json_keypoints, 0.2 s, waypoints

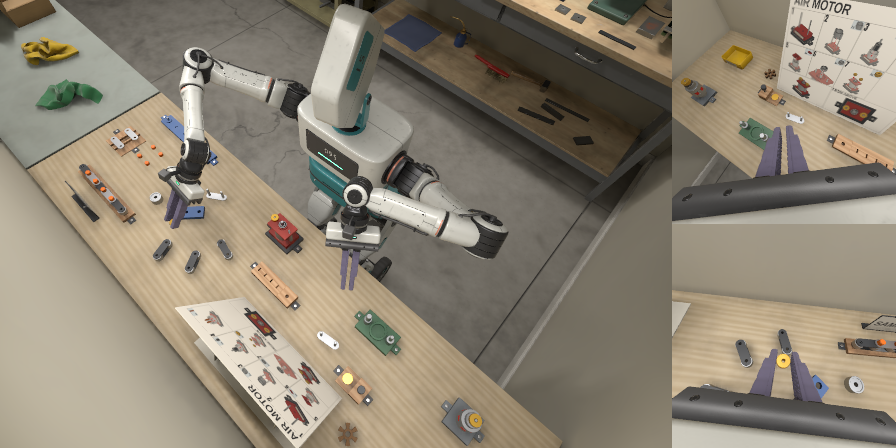R 581 -275 120, 60 -6 -80, -10 -99 0, 25. L 411 287 223, 47 33 -82, 57 -82 0, 9. Base. Camera 700 456 1151, -38 -29 -88, -65 76 3
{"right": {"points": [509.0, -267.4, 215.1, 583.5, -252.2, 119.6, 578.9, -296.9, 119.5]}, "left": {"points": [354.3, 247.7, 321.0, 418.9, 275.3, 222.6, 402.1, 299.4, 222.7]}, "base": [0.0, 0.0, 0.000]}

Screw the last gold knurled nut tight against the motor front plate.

{"right": {"points": [477.9, -229.2, 220.1, 551.0, -213.7, 124.2, 548.7, -252.6, 124.1]}, "left": {"points": [354.2, 247.5, 321.2, 419.0, 274.8, 222.9, 402.1, 299.2, 222.9]}}
